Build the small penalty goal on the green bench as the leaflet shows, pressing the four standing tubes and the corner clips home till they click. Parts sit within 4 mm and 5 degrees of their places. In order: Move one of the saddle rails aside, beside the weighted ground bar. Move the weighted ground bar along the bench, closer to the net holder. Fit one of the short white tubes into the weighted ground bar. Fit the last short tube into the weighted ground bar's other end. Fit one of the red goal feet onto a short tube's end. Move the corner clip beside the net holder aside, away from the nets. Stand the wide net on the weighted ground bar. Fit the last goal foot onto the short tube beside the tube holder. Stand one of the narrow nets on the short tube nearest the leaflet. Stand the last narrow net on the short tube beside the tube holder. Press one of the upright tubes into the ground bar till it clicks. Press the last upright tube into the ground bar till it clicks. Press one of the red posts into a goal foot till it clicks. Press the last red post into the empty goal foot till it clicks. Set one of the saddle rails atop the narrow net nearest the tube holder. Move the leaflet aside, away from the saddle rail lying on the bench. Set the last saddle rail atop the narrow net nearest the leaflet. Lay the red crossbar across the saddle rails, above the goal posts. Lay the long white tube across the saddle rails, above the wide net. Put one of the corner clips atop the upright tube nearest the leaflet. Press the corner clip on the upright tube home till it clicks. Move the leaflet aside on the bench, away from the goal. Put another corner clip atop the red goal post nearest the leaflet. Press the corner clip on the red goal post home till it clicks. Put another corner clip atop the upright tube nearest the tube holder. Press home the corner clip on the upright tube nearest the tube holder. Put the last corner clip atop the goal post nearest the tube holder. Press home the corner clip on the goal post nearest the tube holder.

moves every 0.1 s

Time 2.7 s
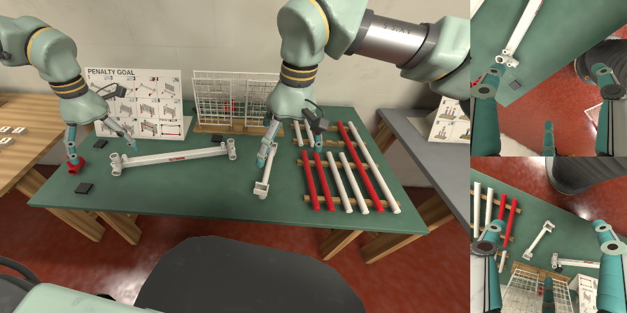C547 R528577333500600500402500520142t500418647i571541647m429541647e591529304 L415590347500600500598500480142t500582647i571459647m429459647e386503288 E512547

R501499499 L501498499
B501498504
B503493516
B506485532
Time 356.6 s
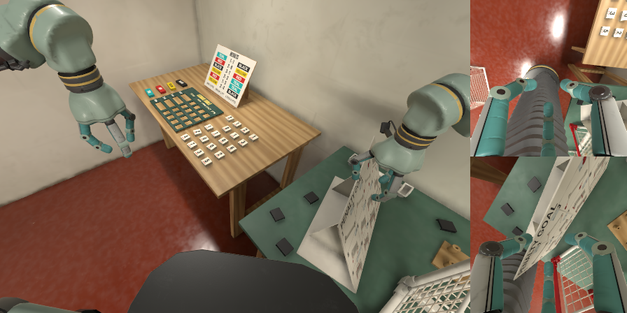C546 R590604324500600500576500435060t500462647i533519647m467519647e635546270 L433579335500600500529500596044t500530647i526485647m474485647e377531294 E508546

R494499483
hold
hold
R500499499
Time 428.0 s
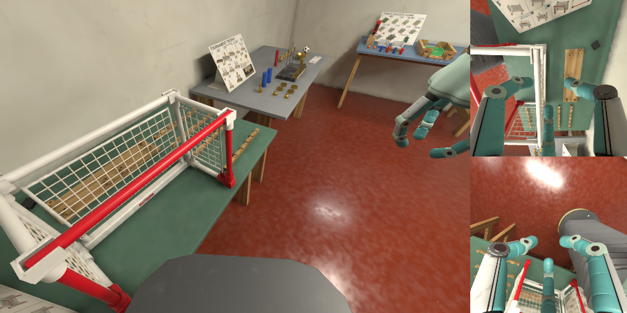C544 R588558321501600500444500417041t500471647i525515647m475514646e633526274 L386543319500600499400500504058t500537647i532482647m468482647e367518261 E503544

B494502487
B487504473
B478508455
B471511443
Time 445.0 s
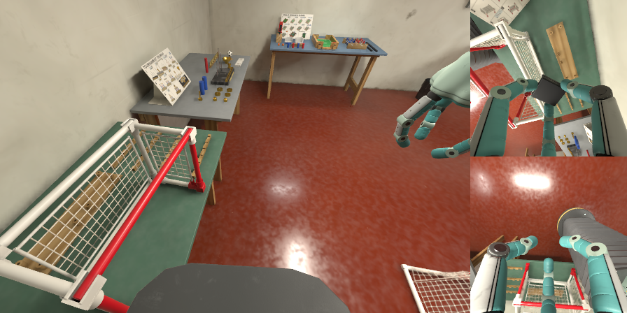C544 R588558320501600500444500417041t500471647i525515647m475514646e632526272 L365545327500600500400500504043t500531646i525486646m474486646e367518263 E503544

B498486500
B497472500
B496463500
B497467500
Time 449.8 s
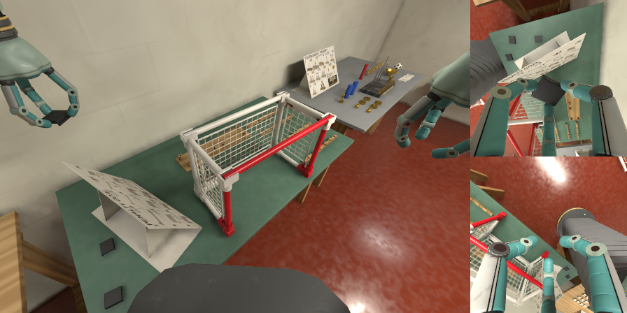C544 R588558320501600500444500417041t500471647i525515647m475514646e632526272 L403560346499600500416500555043t500531646i525486646m474486646e376522284 E503544

L561522529501525499500
L561522529501525499500
L560522529501524500500
L559521528501524500500
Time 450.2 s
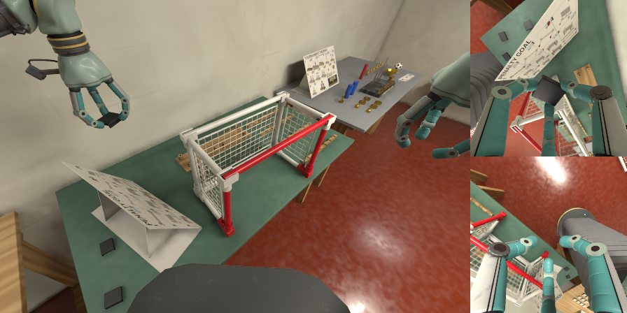C544 R588558320501600500444500417041t500471647i525515647m475514646e632526272 L424568356500600500437500577043t500531646i525486646m474486646e387524298 E503544

L557520527501523499500
L555520526501523499500
L554520526500523499500
L553520526500523500500
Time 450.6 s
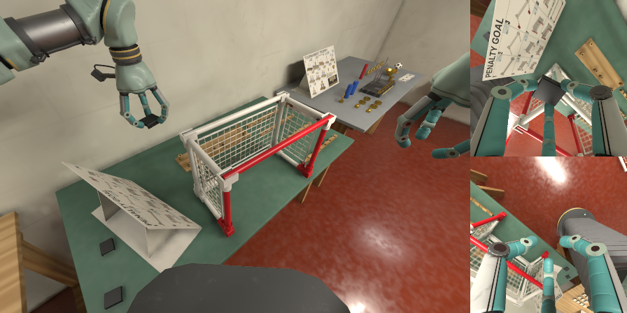C544 R588558320501600500444500417041t500471647i525515647m475514646e632526272 L442575365500600500458500591043t500531646i525486646m474486646e401526310 E503544

L552521525501522500500
L547522523501520500500
L534525516501514499500
L520527509501508499500
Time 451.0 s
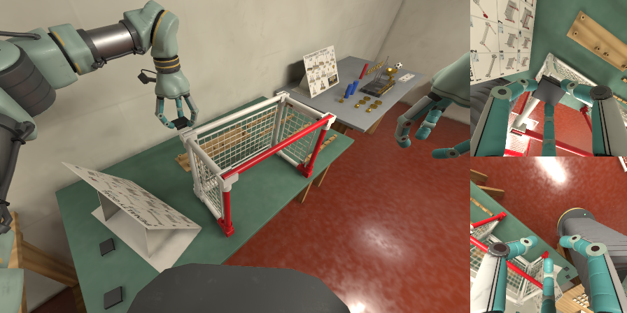C544 R588558320500600500444500417041t500471647i525515647m475514646e632526272 L461584375500600500485500599043t500531646i525486646m474486646e417530319 E503544

L507520502
hold
Lm515511493
hold
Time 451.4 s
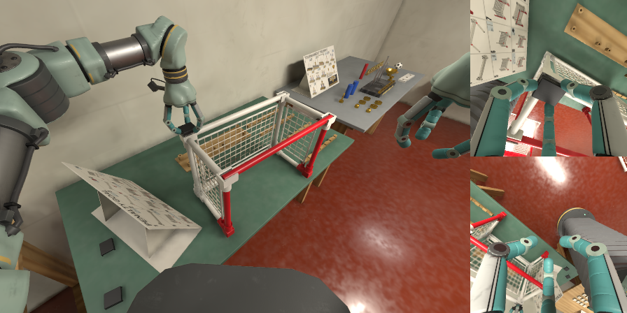C544 R588558319500600500444500417041t500471647i525515647m475514646e632526272 L463589376500600500487500599043t500531646i525486646m474486646e418533320 E503544

hold
hold
hold
L498499499
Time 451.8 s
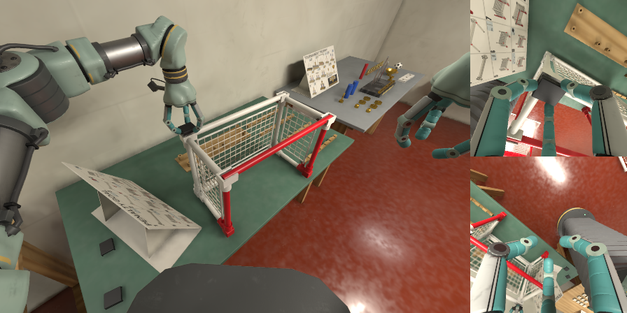C544 R588558320500600500444500417041t500471647i525515647m475514646e632526272 L463589376500600500487500599043t500531646i525486647m474486646e418534320 E503544

L497499499
hold
hold
hold
L499502499499501501500
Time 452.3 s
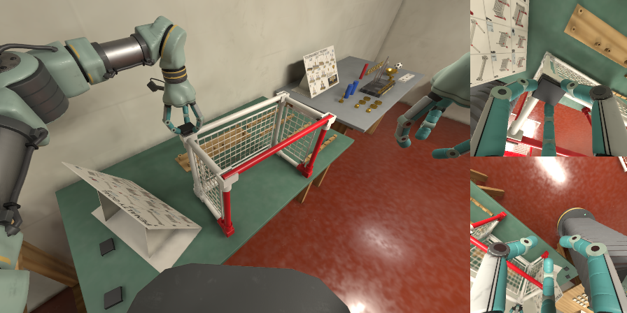C544 R588558320500600500444500417041t500471647i525515647m475514646e632526272 L463589376500600500487500599043t500531646i525486647m474486646e418534320 E503544

L498505500498502501500
L499506500498502501500
L499506500499502501500
L499505499
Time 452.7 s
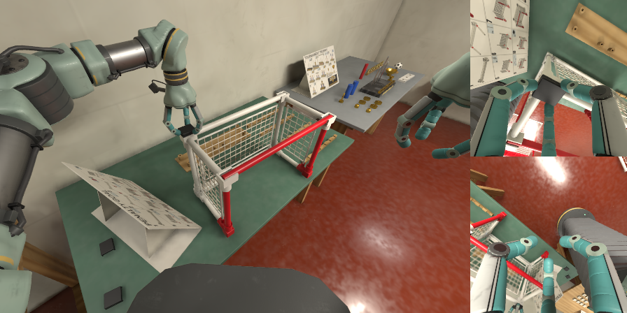C544 R588558320500600500444500417041t500471647i525515647m475514646e632526272 L462591376499600498489502599043t500531646i525486647m474486646e419534321 E503544

L499505498
hold
hold
hold
Lt499489496i491506496m512508496
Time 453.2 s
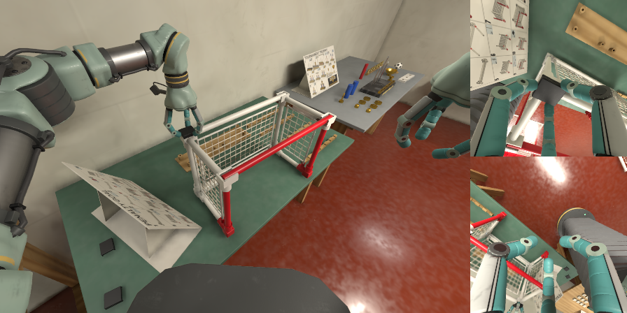C544 R588558320500600500444500417041t500471647i525515647m475514646e632526272 L462593376499600498490501599043t500531646i525486647m474486646e419535321 E503544

Lt500496499i497502499m504503499
Lt500501500i501500500m499500500
Lt500502500i502499500m498499500
Lt500503500i503499500m497499500
Li502499500
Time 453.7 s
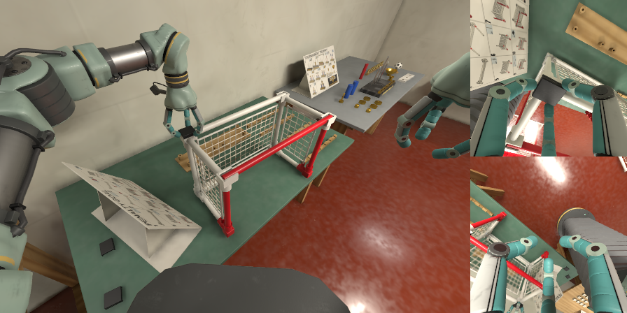C544 R588558320500600500444500417041t500471647i525515647m475514646e632526272 L462593376499600498490501599048t500533646i527485647m472485647e419535321 E503544

hold
Li503498500m499499500
hold
Lm499498500
L499497499
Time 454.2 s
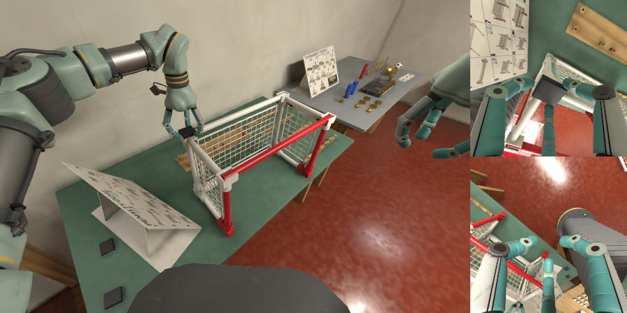C544 R588558320500600500444500417041t500471647i525515647m475514646e632526272 L462593376499600498490502599053t500535646i530483647m470483647e419535321 E503544

L499491499
L501485500
L507485504
L514490508
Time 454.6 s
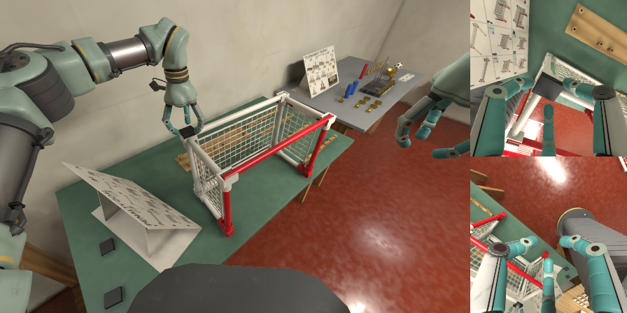C544 R588558320500600500444500417041t500471647i525515647m475514646e632526272 L463590377499600498490502599054t500535646i531483647m469482647e421533321 E503544

L517497511
L516502510
L510503506
hold
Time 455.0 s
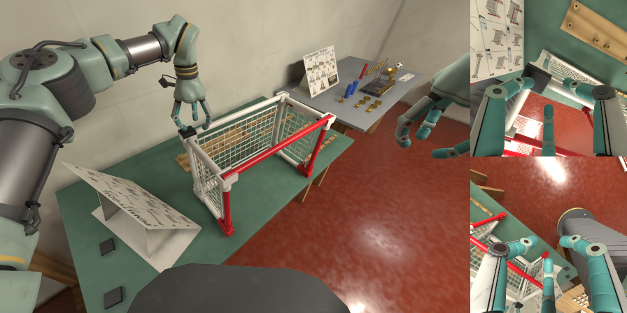C544 R588558320500600500444500417041t500471647i525515647m475514646e632526272 L469590381499600498490502599054t500535646i531483647m469482647e429533323 E503544

hold
L498499498
hold
hold
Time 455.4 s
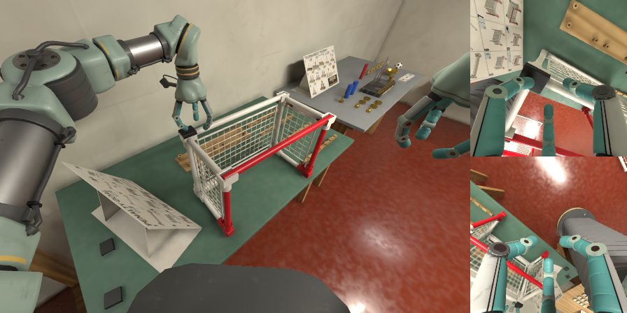C544 R588558319500600500444500417041t500471647i525515647m475514646e632526272 L469590381499600498490502599054t500535646i531483647m469482647e429533324 E503544

L499501499
L499503499
L499505498
L499506498
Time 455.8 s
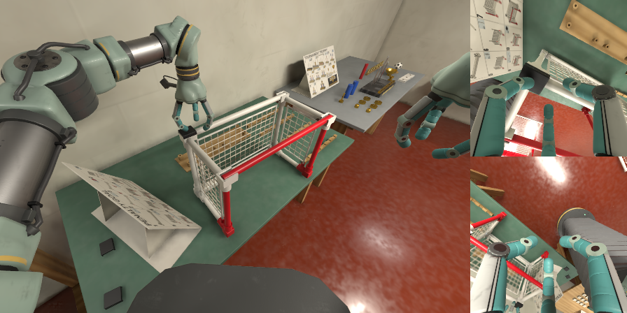C544 R588558320500600500444500417041t500471647i525515647m475514646e632526272 L469590381499600498490501599054t500535646i531483646m469482647e429534324 E503544

L499508498
L499509499i500499501
L499511499
L499512500i501498502
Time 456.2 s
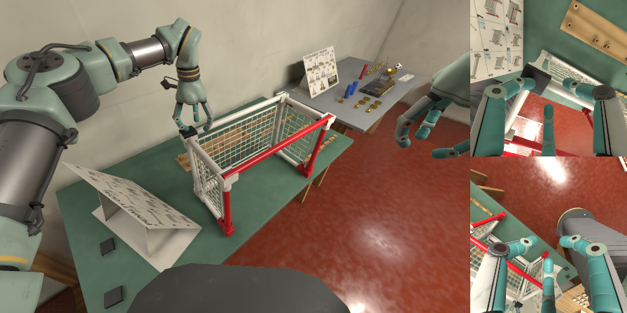C544 R588558320500600500444500417041t500471647i525515647m475514646e632526273 L469591381498600498490501599053t500535646i529484645m469482647e430534324 E503544

L499514500
L499515500i502497503
L499500500500500500500i502497504
L499499500500500499500i503497505
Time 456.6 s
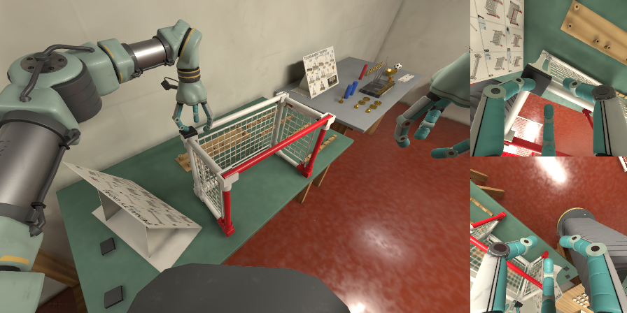C544 R588558320500600500444500417041t500471647i525515647m475514646e632526273 L469591382497600498490502599052t500535646i528484644m469482647e431535325 E503544

Li504496505
hold
hold
hold
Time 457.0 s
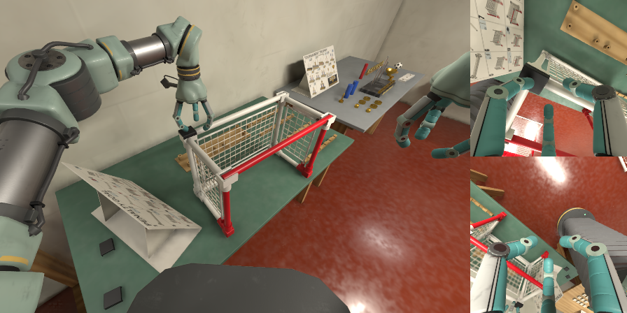C544 R588558320500600500444500417041t500471647i525515647m475514646e632526272 L469590381497600498490502599054t500535646i530482647m469482647e430534324 E503544

L499501497t500501500
L499490498500500498500t500503500i506496501m498499500
L498478495500497498500i507495501
L491477481501485499500i504497500m498499500
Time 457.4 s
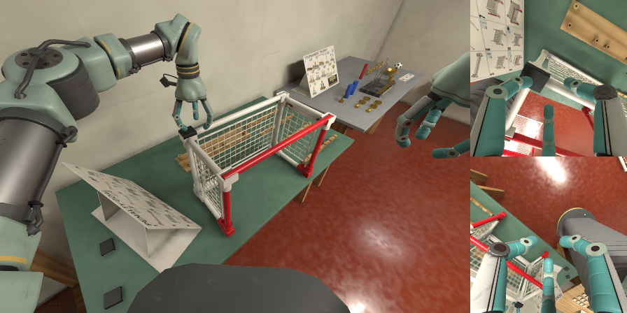C544 R588558320500600500444500417041t500471647i525515647m475514646e632526272 L469588381498600498489502599059t500537646i534480648m468482647e430532323 E503544

L485486463502470500500i500501498
L478500449502459500500i498502498
L476506444502454500500
L475511444501452500500
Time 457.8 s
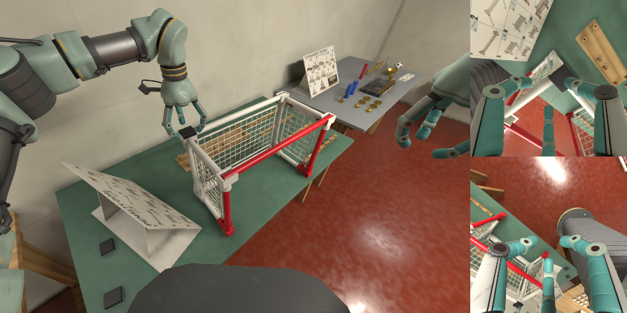C544 R588558319500600500444500417041t500471647i525515647m475514646e632526272 L463586367499600500449499586060t500537646i533481647m467481647e412532318 E503544

L475512446500451500500
L471515450500451500500
L465516455500451500500
L459518462501451500500
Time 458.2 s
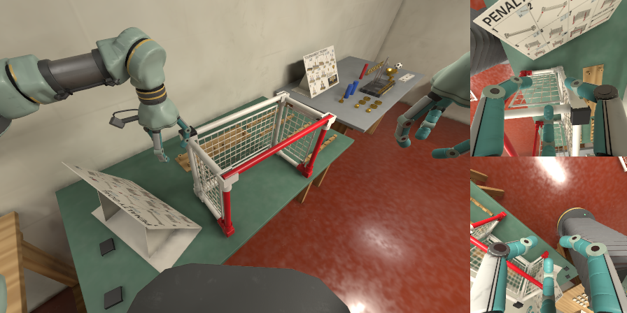C544 R588558320500600500444500417041t500471647i525515647m475514646e632526272 L453591349499600501410498543060t500537646i533481647m467481647e395538310 E503544

L453518468501451500500
L448517475500452500500
L445514480500452499500
L443512484500452499500
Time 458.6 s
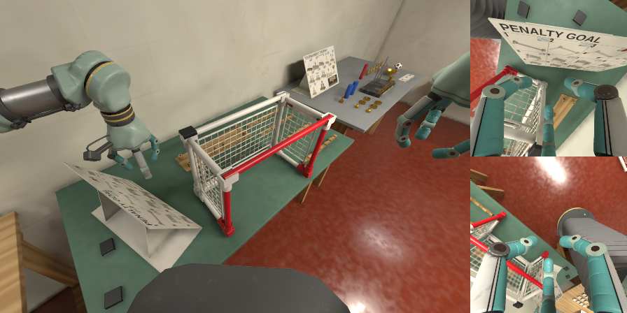C544 R588558320500600500444500417041t500471647i525515647m475514646e632526272 L436597340499600501401499485060t500537646i533481647m467481647e380546298 E503544

L443511486500452500500
L443510487500452500500
L445508487501455500500
L453507489501462500500
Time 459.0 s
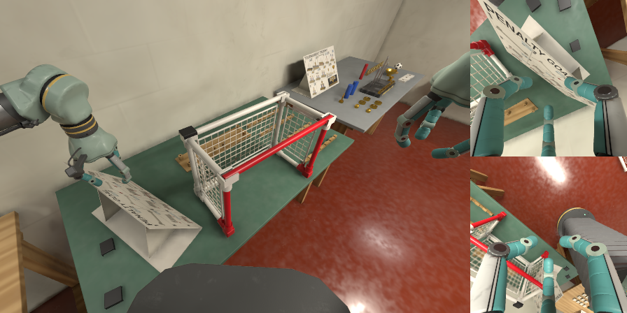C544 R588558320500600500444500417041t500471647i525515647m475514646e632526272 L419600336499600501421500438060t500537646i533481647m467481647e369551283 E503544

L464505491501471500500
L479503495500482500500
hold
hold
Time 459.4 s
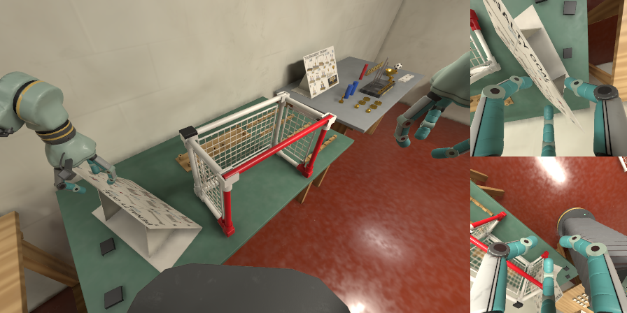C544 R588558320501600500444500417041t500471647i525515647m475514646e632526273 L407603333499600501447500415060t500537646i533481647m467481647e365552277 E503544

hold
hold
hold
hold
L501498498
